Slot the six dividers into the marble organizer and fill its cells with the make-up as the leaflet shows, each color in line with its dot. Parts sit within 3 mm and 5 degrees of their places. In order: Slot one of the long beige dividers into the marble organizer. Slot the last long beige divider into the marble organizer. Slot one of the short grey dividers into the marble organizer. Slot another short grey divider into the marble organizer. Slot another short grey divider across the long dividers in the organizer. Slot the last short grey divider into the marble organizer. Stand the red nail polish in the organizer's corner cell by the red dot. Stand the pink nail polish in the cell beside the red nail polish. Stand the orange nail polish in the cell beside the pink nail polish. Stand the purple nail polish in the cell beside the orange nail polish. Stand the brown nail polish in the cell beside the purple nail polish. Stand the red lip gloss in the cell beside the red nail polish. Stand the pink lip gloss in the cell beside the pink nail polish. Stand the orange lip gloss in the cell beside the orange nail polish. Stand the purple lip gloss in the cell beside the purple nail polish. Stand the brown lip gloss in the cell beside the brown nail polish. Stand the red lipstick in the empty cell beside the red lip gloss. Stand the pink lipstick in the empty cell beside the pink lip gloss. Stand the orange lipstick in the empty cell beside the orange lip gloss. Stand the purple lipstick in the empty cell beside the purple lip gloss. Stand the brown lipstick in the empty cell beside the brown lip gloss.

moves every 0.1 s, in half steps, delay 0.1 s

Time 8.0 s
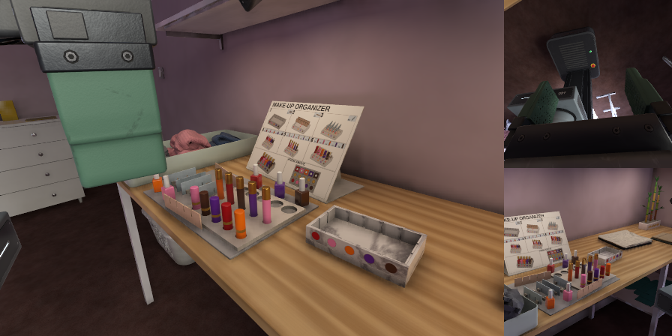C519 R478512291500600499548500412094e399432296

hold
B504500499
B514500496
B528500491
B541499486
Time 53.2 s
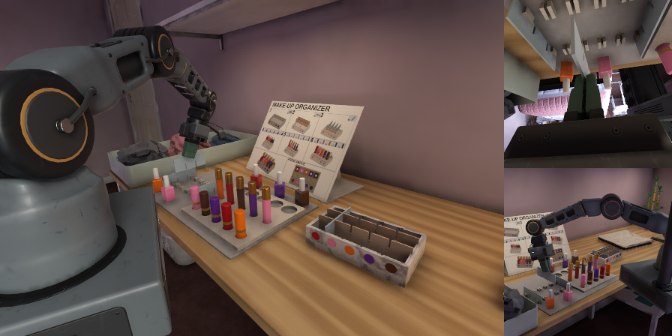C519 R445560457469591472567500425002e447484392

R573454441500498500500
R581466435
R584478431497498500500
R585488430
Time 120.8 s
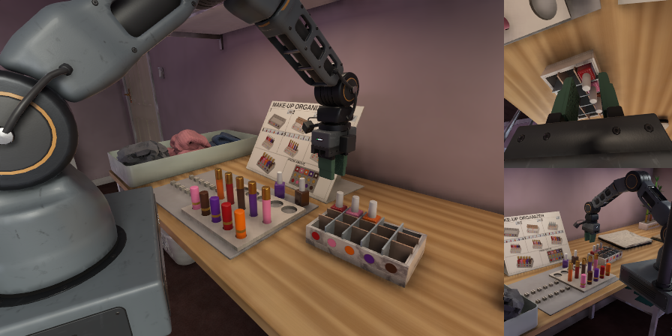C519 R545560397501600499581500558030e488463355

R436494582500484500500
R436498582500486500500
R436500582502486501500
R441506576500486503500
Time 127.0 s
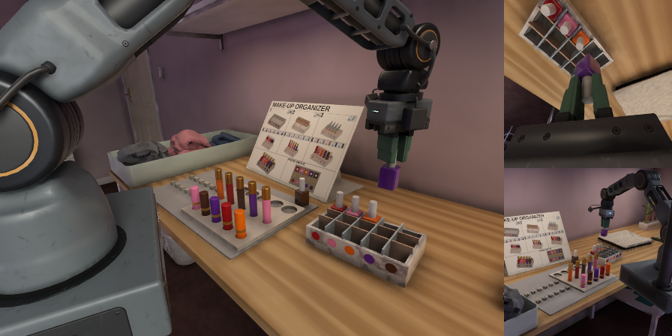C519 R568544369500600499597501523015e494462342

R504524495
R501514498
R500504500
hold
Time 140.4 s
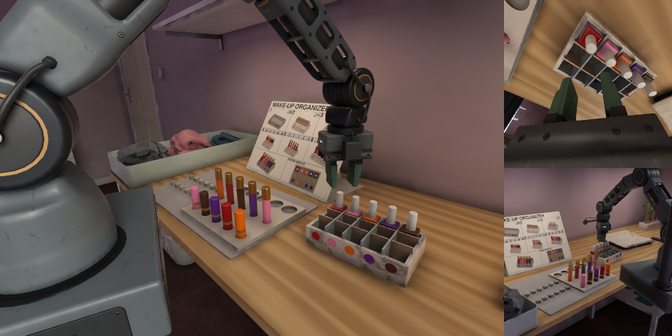C519 R545558380501600499600499502035e487456347

R409490558500522500500
R409490558500524500500
R408492557502524501500
R408492557502522501500
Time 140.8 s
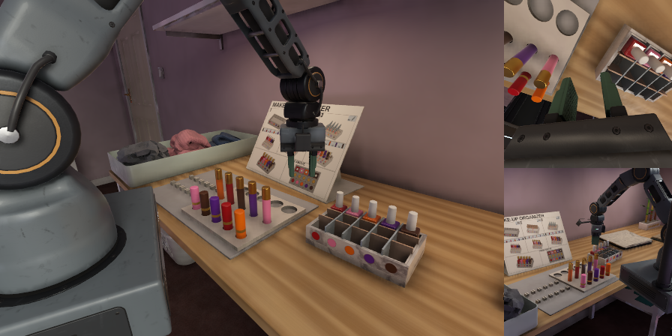C519 R525556393501600499599499485035e476450351

R408490557499522502500
R409490558499522502500
R408494557502522501500
R409496558502522501500
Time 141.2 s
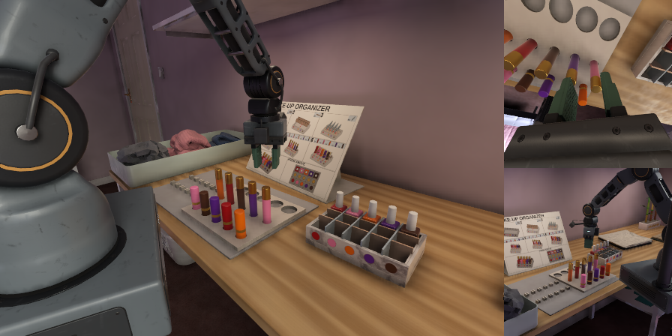C519 R505554405501600499595499469035e466447355

R412500555502522501500
R421506550500520500500
R436512541500516500500
R451516532500512503500
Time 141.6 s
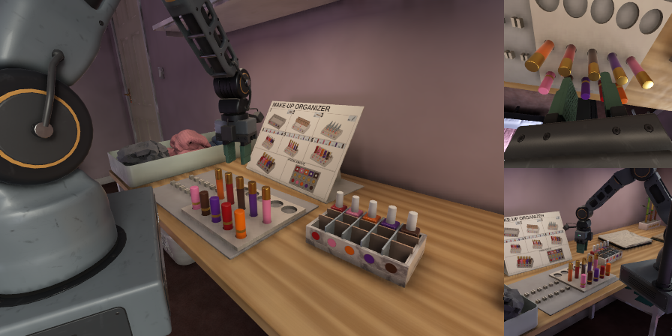C519 R488554416501600499589499454035e458446360

R468520520
R481522511500504500500
R492520504
R499514502
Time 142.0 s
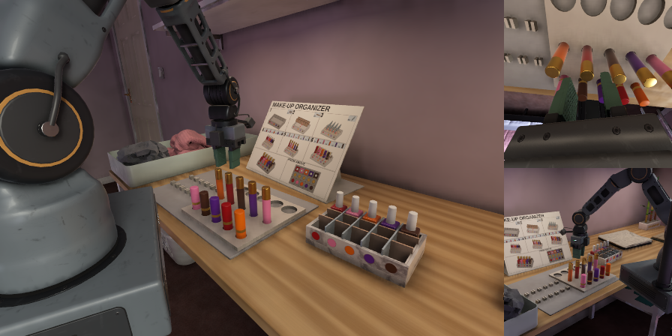C519 R481559420501600499587499450035e456449364

hold
hold
hold
R500510500
R500522500
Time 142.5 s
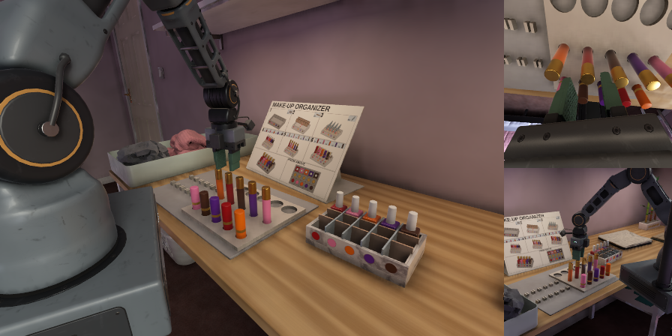C519 R481560420501600499587499450035e456450365

R500532500
R500534500
R500530500
R502520501
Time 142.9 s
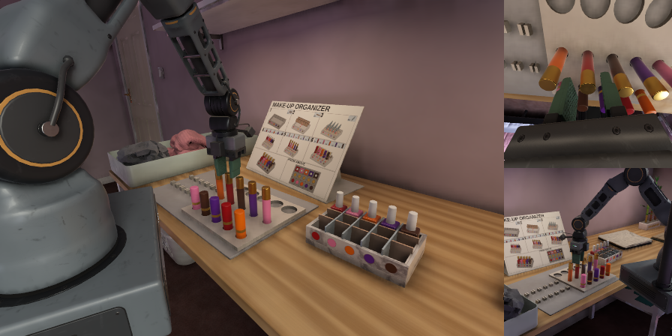C519 R481566420500600499587499450035e458452368

R500510500
hold
hold
hold
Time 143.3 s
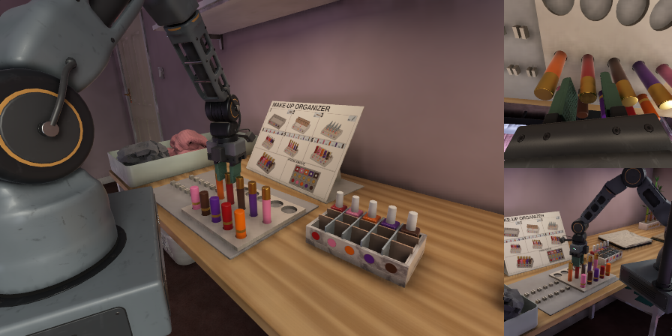C519 R481569420500600499587499450035e458454370

R500500500502500501465
hold
hold
hold
hold
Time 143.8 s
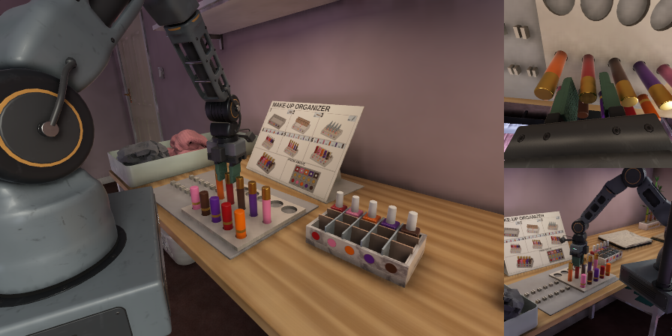C519 R481569420500600500587500450028e458454369

hold
hold
hold
R501490498
R501478498
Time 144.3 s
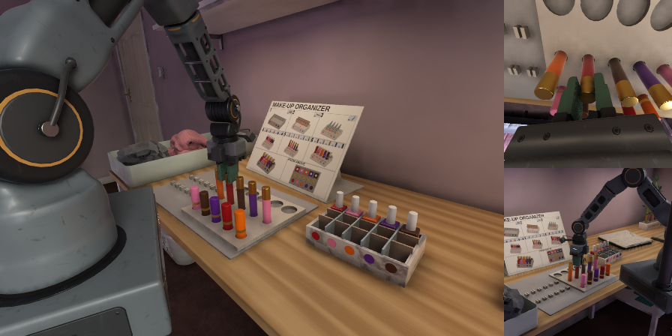C519 R481569420500600500587500450020e458454369

R500462500
R500448500
R500430500
R501418498
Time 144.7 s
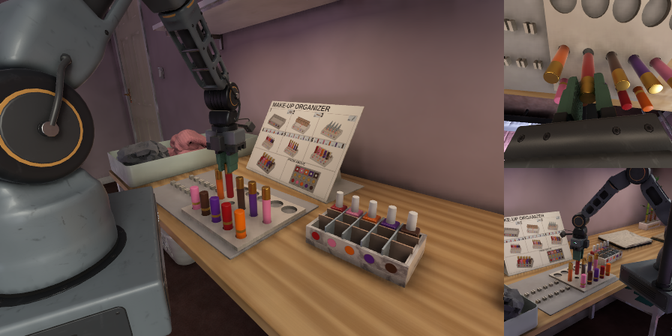C519 R481560420500600500587500450020e457450366

R507414495498502499500
R515420491498504499500
R532432480500508500500
R551444469500508500500
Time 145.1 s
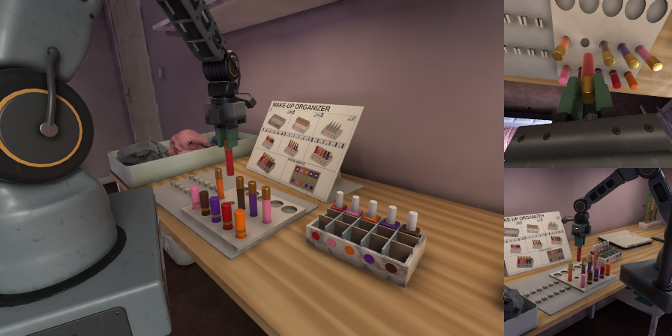C519 R484542419501600500586499448020e453443357

R571458457499508502500
R583470449499510502500
R589482444500512500500
R592490441500510497500
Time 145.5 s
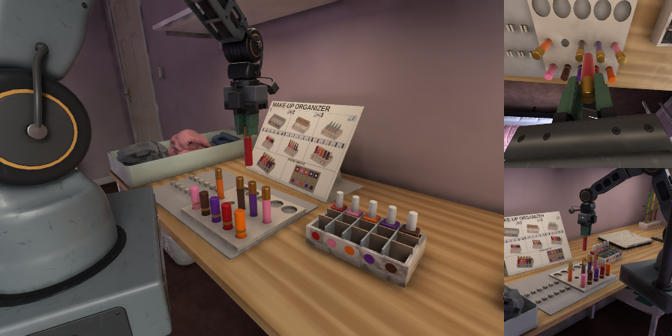C519 R499534409499600500582500442020e456440350

R592498441498510499500
R593504442500510500500
R592506443500510500500
R591510442498510499500
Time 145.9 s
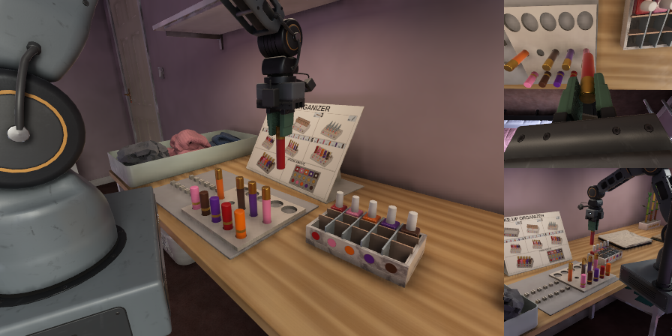C519 R519533396499600500577501436020e463441346

R588514445498510499500
R581518450498510499500
R567520459501508498500
R551524469501506498500
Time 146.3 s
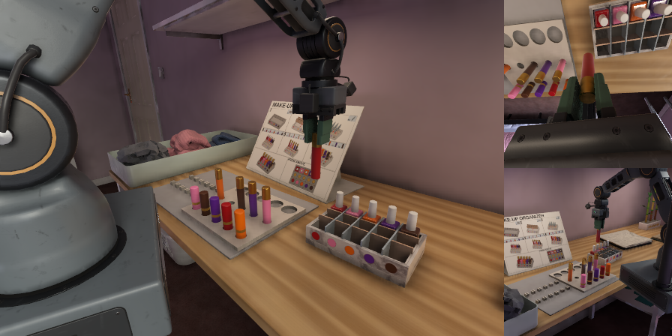C519 R536536385499600499572500431020e473445344

R533526478
R520526488
R509520495
R504512498
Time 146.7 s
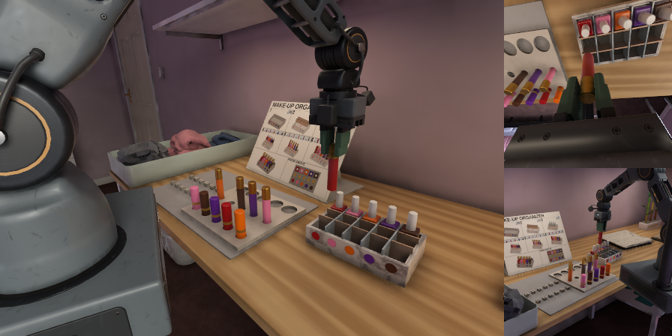C519 R543542381500600500571500430020e479449344

R500506500
hold
hold
hold
R498510499
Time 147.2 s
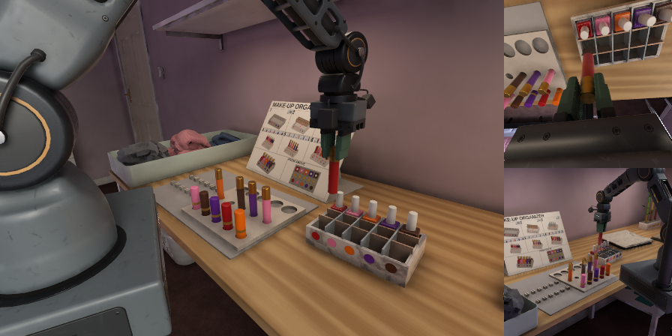C519 R543543381500600500571500430020e479449344

R498522499
R500536500
R500548500
R500560500
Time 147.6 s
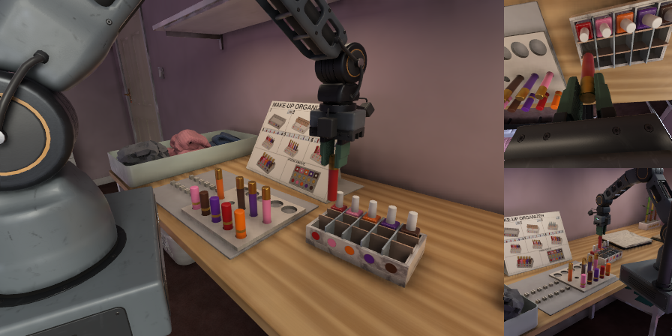C519 R543549381500600500571500430020e481451345

R500566500
R500560500
R500550500
R500536500
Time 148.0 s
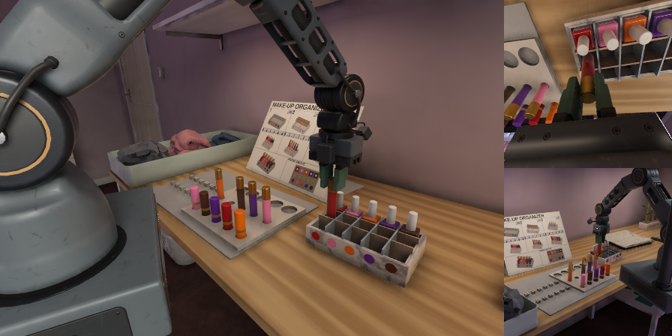C519 R543562381500600500571500430020e486456348

R500524500
R500514500
R500510500
hold
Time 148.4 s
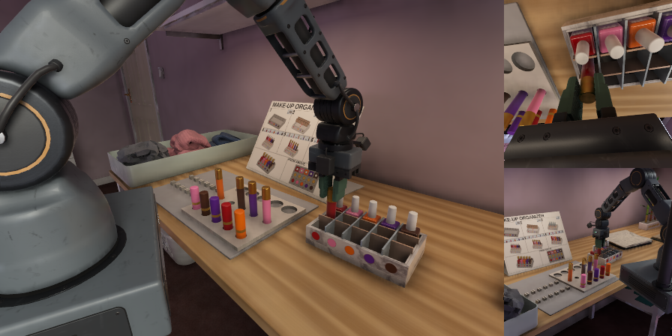C519 R543567381500600500571500430020e488459349

hold
R500502500500500500515
hold
hold
hold
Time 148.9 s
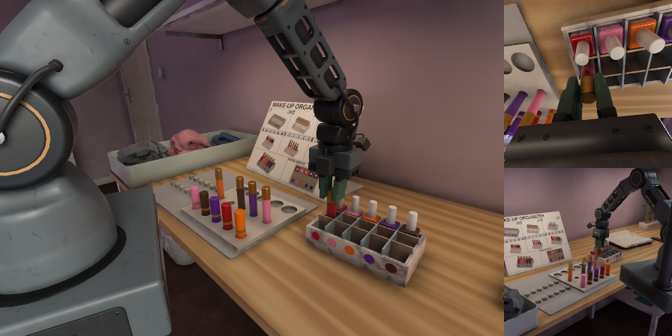C519 R543567381500600500571500430025e488459349

hold
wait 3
R500492500
R500482500
R500468500
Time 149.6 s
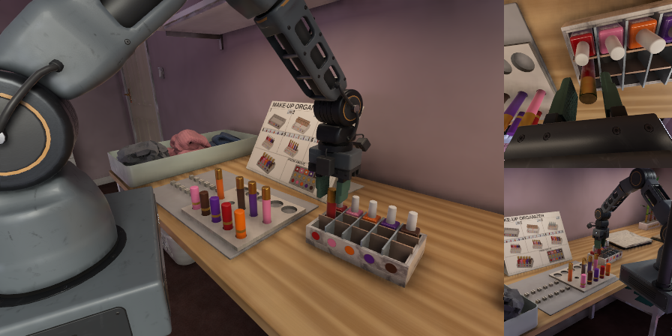C519 R543567381500600500571500430035e488459349

R494460501
R482462503500496500500
R468468508500492500500
R449476513500488500500
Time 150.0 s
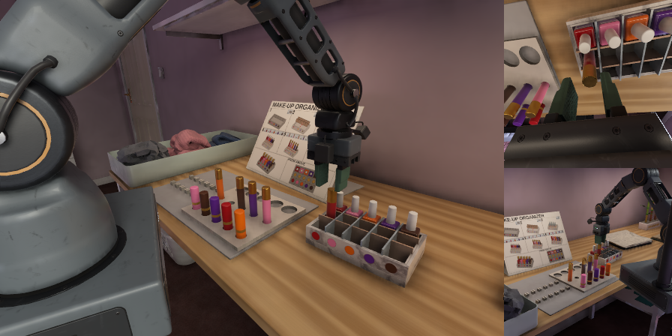C519 R541559381500600500572500430035e484455348

R429484517500484500500
R412490519500482500500
R406494521499482502500
R411500521499484502500
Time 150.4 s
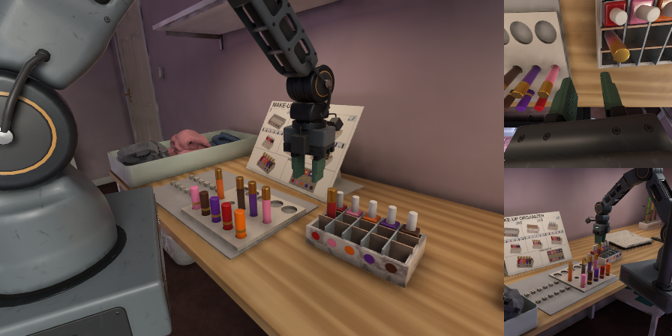C519 R527555385501600500579500439035e475448348

R421504518500484500500
R436508515500486500500
R450510511502490501500
R468516508
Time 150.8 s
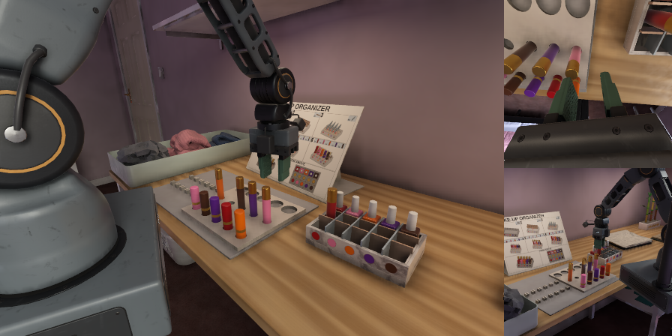C519 R510556389501600500586499448035e467444349

R481518505499498502500
R490516502
R497510500500500500500
hold
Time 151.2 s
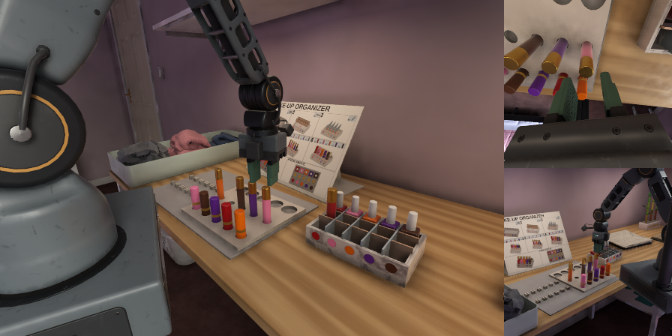C519 R505559390500600499587500450035e466444350

R500502500
hold
hold
R501510498
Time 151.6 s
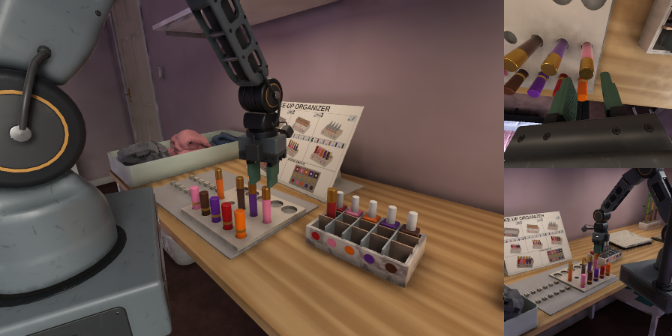C519 R505560390500600500587500450035e467445351

R501522498
R500532500
R500534500
R500528500
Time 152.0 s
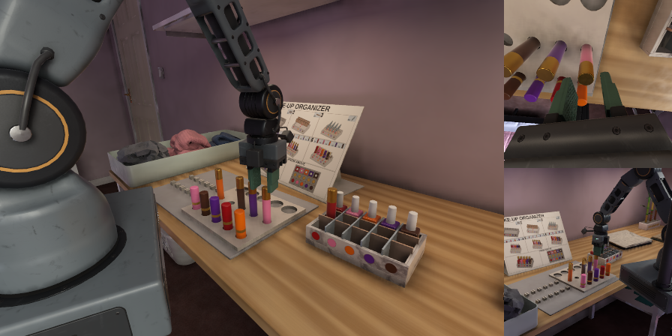C519 R505564390500600500587500450035e468447353

R500518500
R500510500
hold
hold
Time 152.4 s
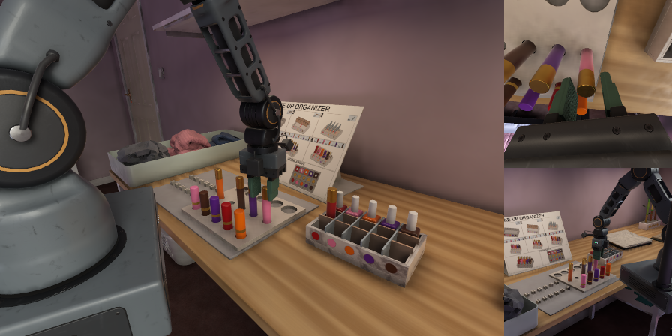C519 R505569390500600499587500450035e471449355

hold
R500500500500500500465
hold
hold
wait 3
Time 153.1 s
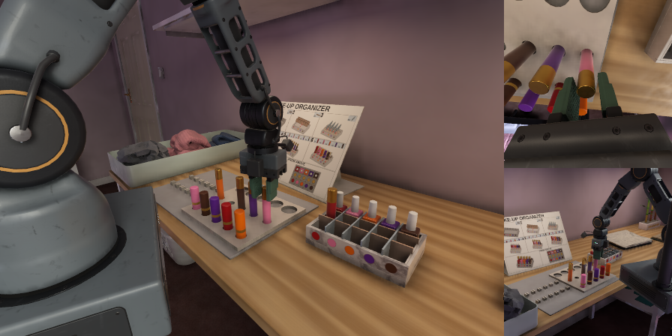C519 R505569390500600500587500450024e471449355

hold
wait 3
R500490500
R500480500
R501464498500496500500
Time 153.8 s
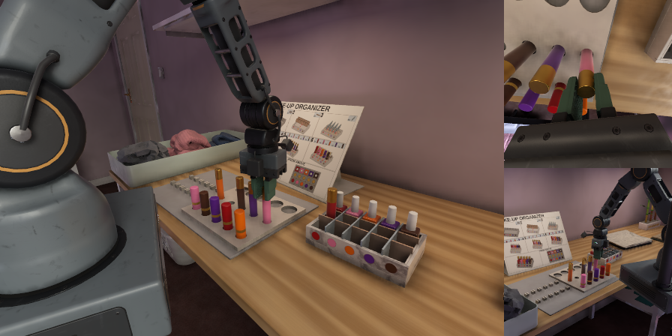C519 R505568390500600500587500450020e470449354

R504450498500492500500
R514434496500486500500
R526424490500482500500
R546422481500478500500
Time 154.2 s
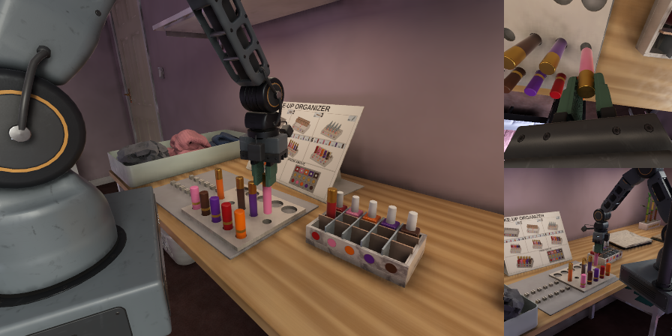C519 R506560390500600500589500454020e466444349

R563426473500476500500
R576436469500474500500
R586448467500474500500
R591458463498474499500
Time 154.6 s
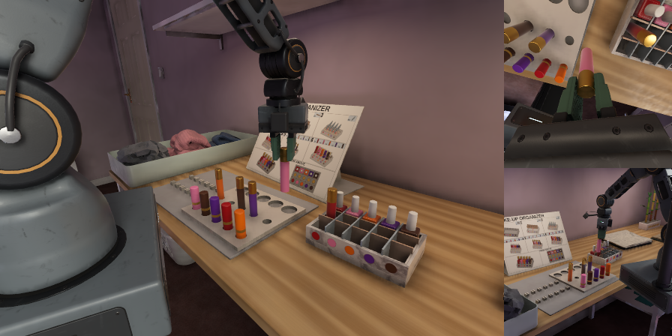C519 R519542384500600500596500471020e465441342

R591464463498474499500
R585472465500476500500
R578482468500480500500
R564494475498484499500
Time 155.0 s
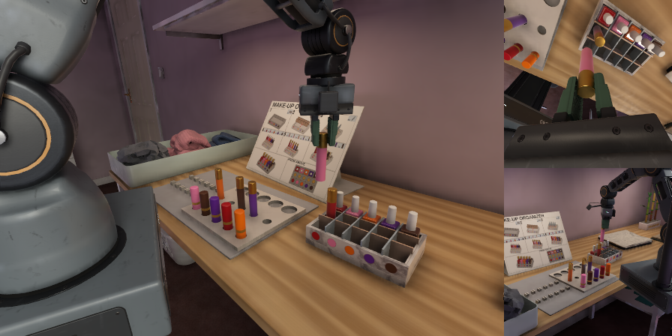C519 R538534376500600500599500490020e472443340

R549504481498488499500
R533514488500492500500
R519518492500496500500
R507516498
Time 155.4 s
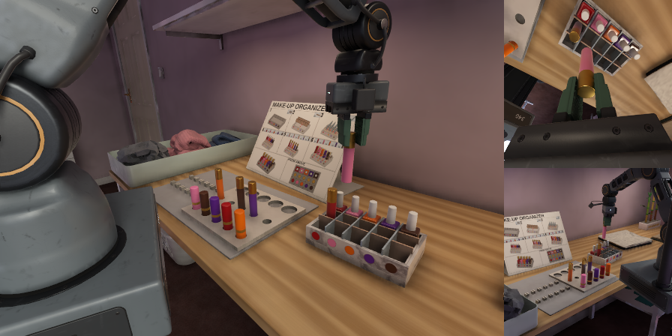C519 R549535372499600499600501499020e479448340

R500512500
R500506500
hold
hold
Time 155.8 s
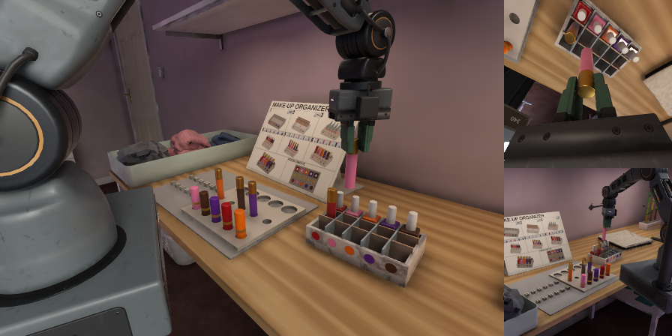C519 R550537372500600499600500500020e481449340

hold
R500512500
R500526500
R500546500
R500560500
